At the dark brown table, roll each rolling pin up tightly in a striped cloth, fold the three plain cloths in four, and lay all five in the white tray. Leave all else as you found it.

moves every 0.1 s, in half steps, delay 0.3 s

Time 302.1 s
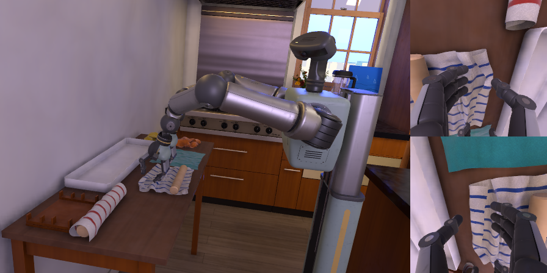C516 R460620569470595505594530487049t500463645i523530647m500530647r477530647e532526614 L457622526470595504406470513042t500532645i523473646m500473646r477473646e510524461

R510498499501500508500t500505499i500498500m500498500r500498500e503496504 L510498499501500510500
R510500497501500510500t500511498i500495499m500495499r500495499e503500506 L508498497501500508500
R510500497501500510500t500502500i500501500m500501500r500501500 L506498499501500508500
R510498499501500508500r500502500 L506498499501500508500
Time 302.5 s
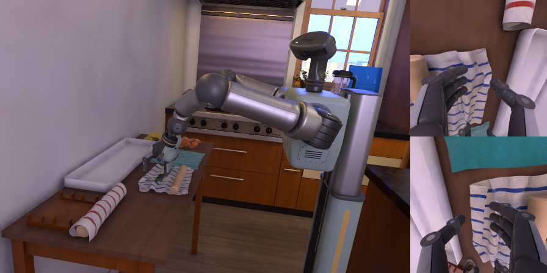C516 R462619569461592506591539487044t500467645i523528647m500528647r477529646e534525617 L459621526460592506409460513042t500531645i523471646m500471646r477471646e510523458

R510498499501500508500 L506498499501500508500
R510500499501500506500 L502498498501500508500
R508502499501500506500 L502498498501500506500
R508502499 L504498499501500504500
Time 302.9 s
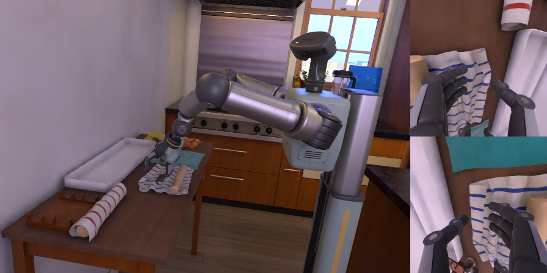C516 R464619568455589506588546487040t500471645i523528646m500528646r477528646e535525619 L460621525455589506412454513042t500531645i523471646m500471646r477471646e511523457

R508500499501500504500
L502498500500500502500
L502498500
R502500498
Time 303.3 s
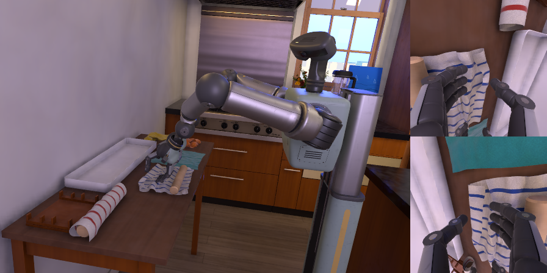C516 R465619568451587507586549488041t500470645i523529646m500529646r477529646e535525620 L460621525451587507414451512042t500531645i523471646m500471646r477471646e511523456

hold
hold
R501496496498500500500 L503498494
R497490479494500501500 L509492465501500496500
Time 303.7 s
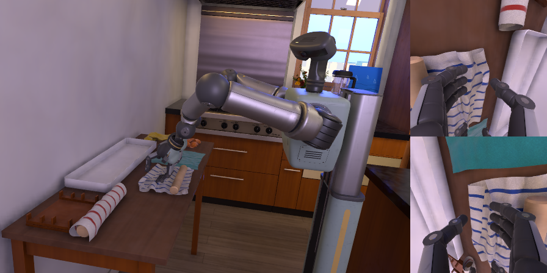C516 R465619568450587507586550488041t500470645i523529646m500529646r477529646e535525620 L460621525451587507414450512042t500531645i523471646m500471646r477471646e511523457

R489486460488500500500 L513486431499500494500
R481484445482500498500 L518482414499500492500e520484426
R474488438478500497500 L518482408499500490500e526482423
R471494434476500495500 L516482407497500490500
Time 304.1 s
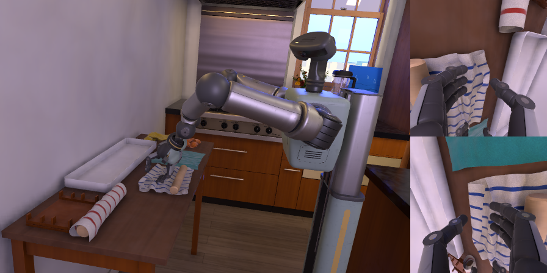C516 R464618565450587504586550486041t500470645i523529646m500529646r477529646e535526619 L461620520452588507413452512042t500531645i523471646m500471646r477471646e512522449

R471498432476498495500 L516482411497500490500
R469502433475496493500 L517484418499500490500
R470510435475496491500 L516486423499500492500
R471516446479496489500 L513486435497500494500
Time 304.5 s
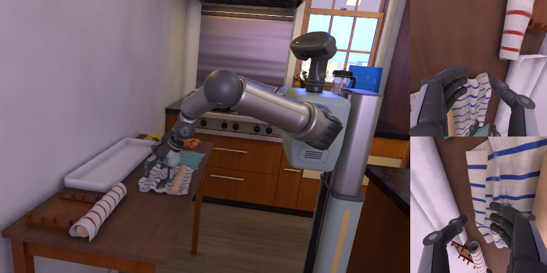C516 R458617551453588490587544479041t500470645i523529646m500529646r477529646e532529615 L464617500459591506410458513042t500531645i523471646m500471646r477471646e519519431

R474520456483494488500 L511488451497500494500
R477522473488494486500 L509490465499500496500e515496480
R482524483490494487500 L507494475e512496485
R487524492494494487500 L504496486500500498500
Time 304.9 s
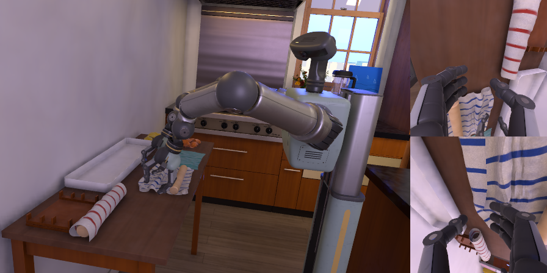C516 R451620537461588474591533475041t500470645i523529646m500529646r477529646e528536608 L467614485464593505408464513042t500531645i523471646m500471646r477471646e525519419

R492520497498494488500
R494512499
R496508501
R494504503499502504500
